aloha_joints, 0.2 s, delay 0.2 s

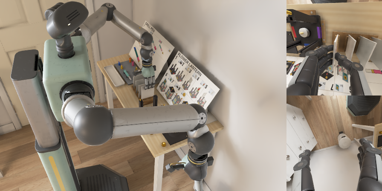R joints -5 127 -3 105 -70 33 22, 413 -530 354, 0 0 -100, 0 100 0, 126, tips 0 -75 145, 23 74 147, 0 74 147, -23 74 147. L joints 96 56 -112 113 -67 -1 63, 468 269 132, 2 -11 -99, -14 98 -11, 0, tips 0 8 144, 23 -7 146, 0 -7 146, -23 -7 146. Torso joints 760. Base. Camera 135 -968 1209, 18 72 -67, 97 -24 0
[1.678, 0.984, -1.959, 1.972, -1.172, -0.014, 1.108, 0.00, 0.000, 0.008, 0.144, 0.023, -0.007, 0.146, 0.000, -0.007, 0.146, -0.023, -0.007, 0.146, -0.093, 2.214, -0.059, 1.833, -1.218, 0.572, 0.379, 1.00, 0.000, -0.075, 0.145, 0.023, 0.074, 0.147, 0.000, 0.074, 0.147, -0.023, 0.074, 0.147, 0.760, 0.000, 0.000, 0.000]

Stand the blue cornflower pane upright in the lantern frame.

[1.893, 0.941, -1.979, 2.023, -1.269, 0.152, 1.060, 0.00, 0.000, -0.019, 0.126, 0.023, 0.007, 0.138, 0.000, 0.008, 0.139, -0.023, 0.008, 0.139, -0.094, 2.216, -0.058, 1.829, -1.219, 0.576, 0.376, 1.00, 0.000, -0.075, 0.145, 0.023, 0.074, 0.147, 0.000, 0.074, 0.147, -0.023, 0.074, 0.147, 0.759, 0.000, 0.000, 0.000]
